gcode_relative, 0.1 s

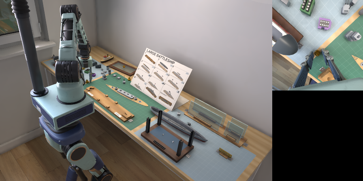R 363 401 25, 0 0 -100, 87 -49 0, 36. Base. Camera -414 -934 936, 58 60 -55, 73 -68 4

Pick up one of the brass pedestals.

G91 G1 X-0.8 Y0.1 Z-0.1 A0.0 B0.0 C0.0 S16.3
